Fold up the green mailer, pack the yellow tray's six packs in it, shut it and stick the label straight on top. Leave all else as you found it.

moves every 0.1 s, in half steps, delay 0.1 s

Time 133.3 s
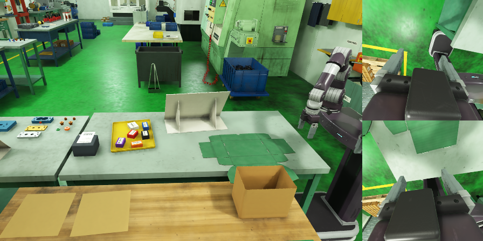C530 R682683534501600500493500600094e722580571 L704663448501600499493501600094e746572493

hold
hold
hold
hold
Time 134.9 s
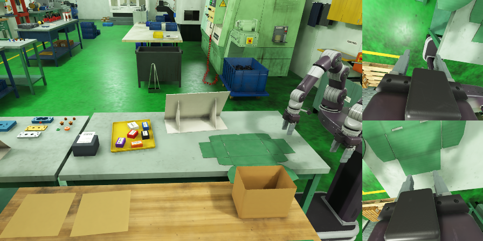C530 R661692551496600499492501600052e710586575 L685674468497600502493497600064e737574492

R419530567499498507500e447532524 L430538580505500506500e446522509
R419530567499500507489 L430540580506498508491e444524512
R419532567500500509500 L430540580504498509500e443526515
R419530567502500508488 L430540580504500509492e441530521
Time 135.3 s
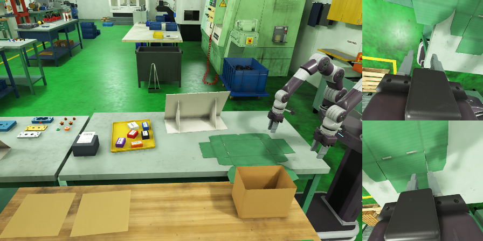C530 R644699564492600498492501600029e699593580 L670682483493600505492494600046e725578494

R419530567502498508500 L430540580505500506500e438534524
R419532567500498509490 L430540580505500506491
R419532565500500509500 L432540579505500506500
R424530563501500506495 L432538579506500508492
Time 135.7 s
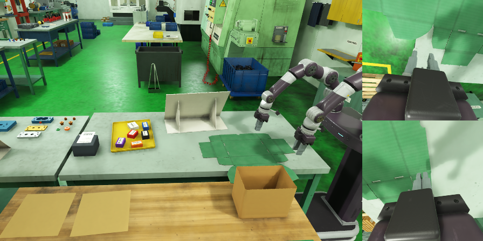C530 R627706578488599498491501600005e688603587 L654691499490599507493492599029e712585499

R438522551501500506500 L430538580506500508500
R458516537501500506500 L429538578506500508491
R478506518 L431540577505500506500
R494500505 L431540577505500506494
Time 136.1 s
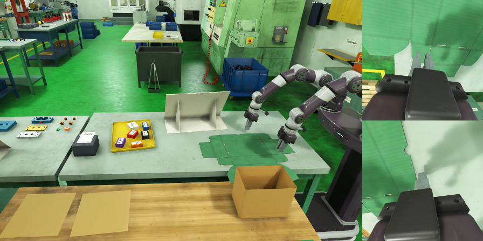C530 R615711587485599498491500600000e681612592 L639700515486598511493488599012e701595506

L429540578504500509500
L432538574504500509495
L445530561505500506500
L463520543
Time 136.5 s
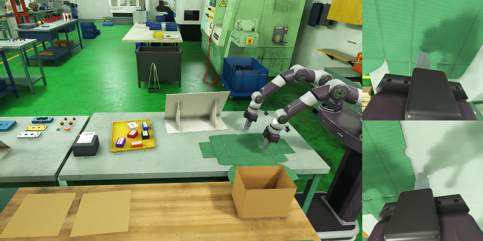C530 R614711587484599499491500600000e680613593 L625708531482598513493486599000e691608514

L479508521
L495502507502500504500
hold
hold
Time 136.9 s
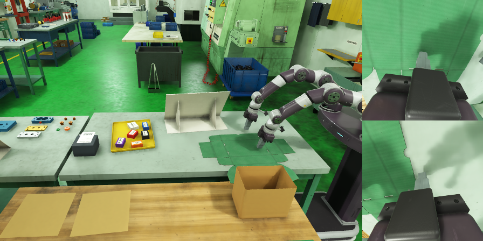C530 R614711587484599499491500600000e680613593 L621710535481597514494484599000e688614517

hold
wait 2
R502496499 L504496498
hold
hold
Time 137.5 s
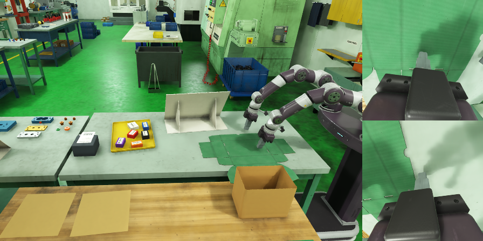C530 R614711587484599499491500600000e680613592 L621710535480597514494484599000e688614517

hold
hold
R504490500e498494501 L502490499e496496500
R504480500e498484501 L502480499e496486500
R502476499e498482501 L502478499e498484501
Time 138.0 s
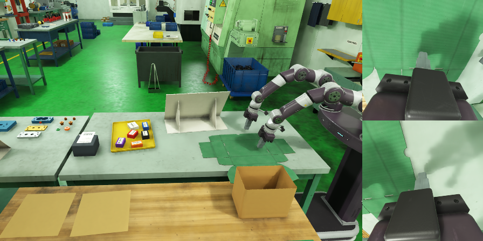C530 R614710587484599498491500600000e681612593 L621709534480597514494484599000e688613517

R502486499 L502488499e500494500
Le499502503
L502498499
hold
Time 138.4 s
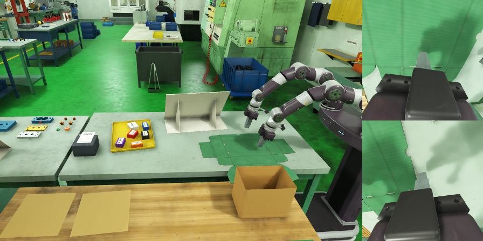C530 R614708587484599499491500600000e681610593 L621707534480597514494484599000e688611517

hold
R496522493501498493500 L492518497
R489546487500496487500 L482538496
R490546489500498487500 L484544495
R496528496500500491500 L495530498
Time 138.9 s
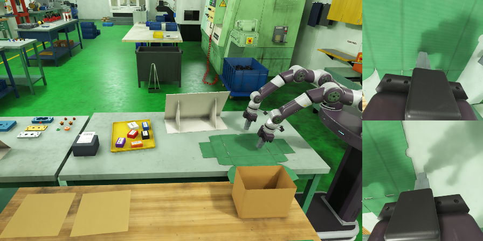C530 R613712586489599499489500599000e678616592 L619711534481597514494484599000e686615517

R502510499501500497500 L504512500
L506510499
hold
hold
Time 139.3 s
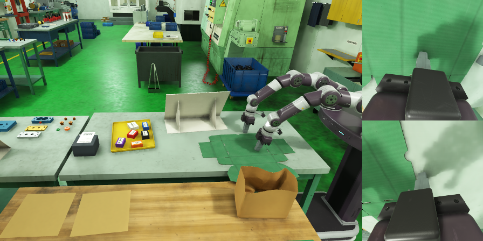C530 R613716585493600499489500599000e675621591 L618714534480597515494484599000e685617516

hold
R502502499
R502504499
R502506499
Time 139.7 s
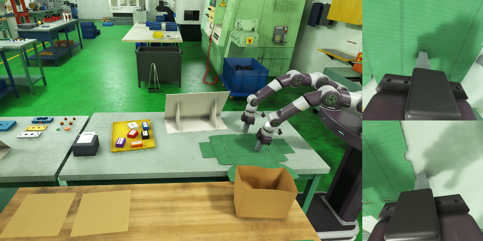C530 R613716585493600499489500599000e675621591 L618714534480597515494484598000e685617516

hold
hold
hold
hold
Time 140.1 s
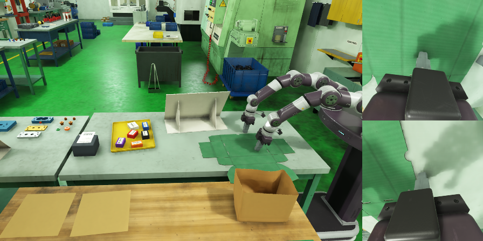C530 R613716585493600499489500599000e675621591 L618714534480597515494484598000e685618516

hold
hold
hold
hold
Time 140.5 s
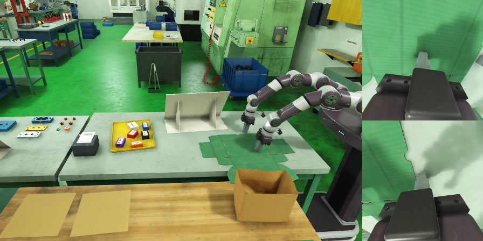C530 R613716585493600499489500599000e675621591 L618714534480597515494484598000e685618516

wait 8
R498504487500498500500 L506514499
R496504475 L506516499
R495504476 L506518499499500498500
R497502486
R498498492
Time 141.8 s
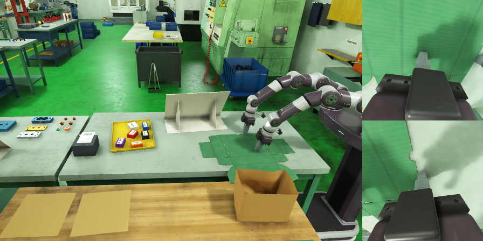C530 R612716583493600499488500599000e675623590 L618714534479597514494484599000e685618516

R498494492
R498488492
R500484491
R501480488
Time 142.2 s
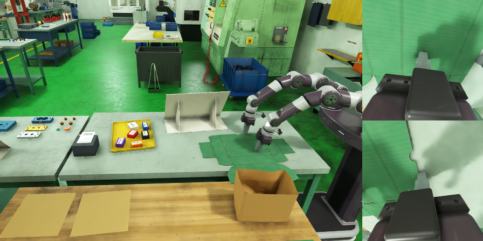C530 R612715583493600500488500599000e675622589 L618714534480597514494484599000e685618516

R502478486
R500478482
R501478479
R502478477488500499500
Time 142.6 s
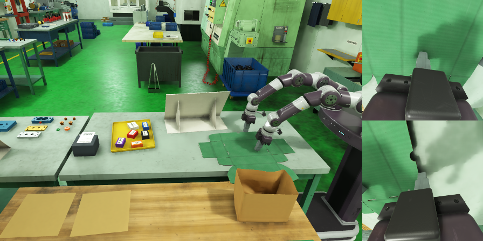C530 R612712582493600500489499599000e676620589 L618714533480597514494485599000e685618516

R503478474481500498500
R504478471475498499500
R504480469472498498500
R501502502504500500500 L499500498500500500514
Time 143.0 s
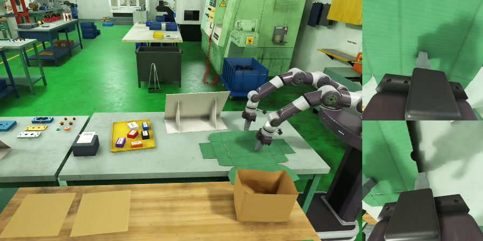C530 R612708579494599491488508599000e677617590 L618714533480597513494485599000e685617516

L499500498500500500505
R498504505
hold
hold
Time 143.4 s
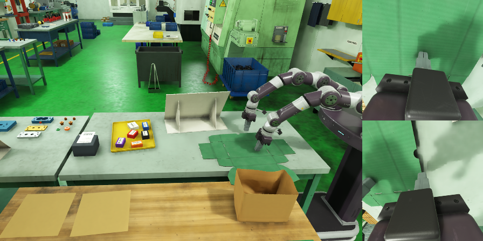C530 R612708579494600493488506599000e677617590 L617714533481597513494485599000e685617516

L504500500
hold
hold
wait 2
R498506514507500505500
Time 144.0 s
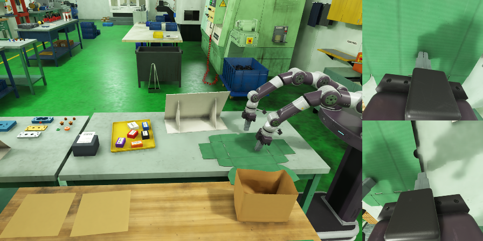C530 R612708579494600493488507599000e677617590 L617713533480597513494485599000e685617516

R493514526513500509500
R496528520 L504508500
R500536504 L504514500
R503528492 L504516500
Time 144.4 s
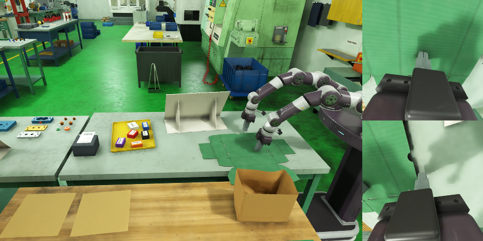C530 R611711583490599498488501599000e677618590 L617714533480597513494485599000e685617516

R501512484
R502502486
R502496490
R503490492499500503500
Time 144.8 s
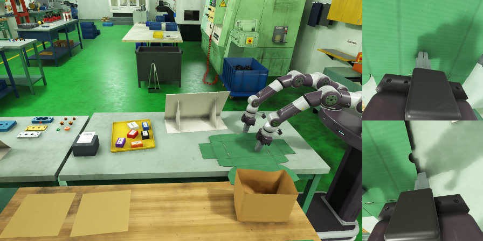C530 R611715580490599498488500599000e676621589 L617714533480597513494485599000e685618516

R502486490
R503482487493500504500
R504480485487500504500
R504480482483500506500
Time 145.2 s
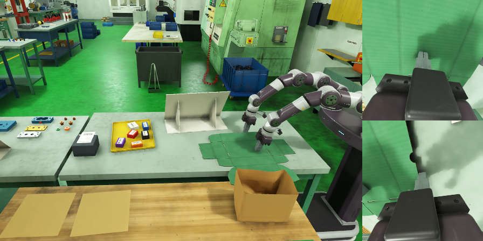C530 R611713579488599497488502599000e677618589 L617714533480597513494485599000e685618516

R504478478480500505500
R504476473478500504500
R505474470478500504500
R507476465476500505500
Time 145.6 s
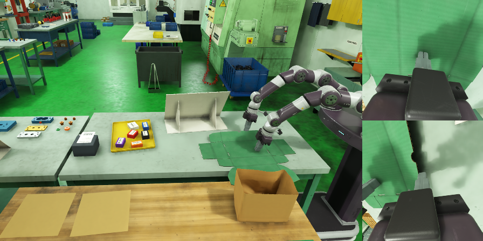C530 R611708577483597484489514598000e679613591 L617714533480597513494486599001e685618516

R508478462473500504500
R508484458472500503500
R507492452475500499500
R509498446483498497500
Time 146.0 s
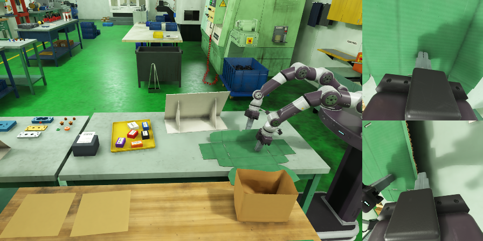C530 R612704571479592468489531595000e681610593 L618714533480597513494486599000e685618516

R508502445
R508510445
R508520445
R507526452
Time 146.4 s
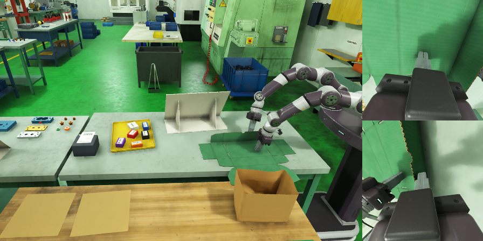C530 R613703561480590461489537592000e681611590 L618714533480597513494485599000e685618516

R505528462
R505526475
R503516487502500499500
R501480511507500501500
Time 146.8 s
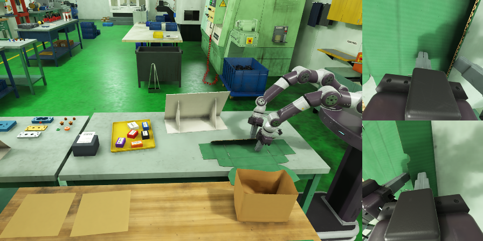C530 R614708553480590461489538592000e680614586 L618714533480597513494485599000e685618516

R499444534514500502520
R497426548519500502500
R495434552521500501540
R495460547521500503526
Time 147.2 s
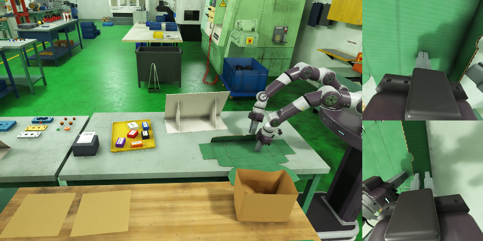C530 R614699559479593469488529595020e683607587 L618714533480597513494485599000e685618516

R496482538521500503500
R497494521514500502500
hold
R500498500502500499500
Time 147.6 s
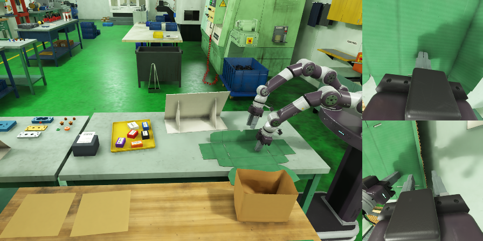C530 R613694566477596481488517598046e685603587 L618714533480597513494485599000e685618516

hold
R500500500
hold
hold
hold
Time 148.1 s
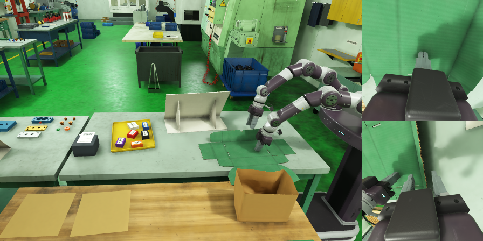C530 R613694566478596482488516598046e685603587 L618714533480597513494485599000e685618516

R503500501
hold
hold
R500500500
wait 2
R498526501502498486500
R495552498504496476503
